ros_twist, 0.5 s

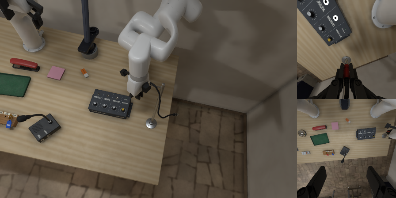R 320 16 560, 0 0 -100, 0 100 0, 89. L 259 389 185, 7 8 -99, -91 42 -3, 11. Camera 706 488 1078, -44 -5 -90, -29 95 9

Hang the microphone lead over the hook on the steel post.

right_twist: {linear: {x: 0.000, y: 0.000, z: 0.000}, angular: {x: 0.00, y: 0.00, z: 0.00}}
right_gripper: {position: 0.089}
left_twist: {linear: {x: 0.000, y: 0.000, z: 0.000}, angular: {x: -0.01, y: -0.01, z: 0.00}}
left_gripper: {position: 0.040}
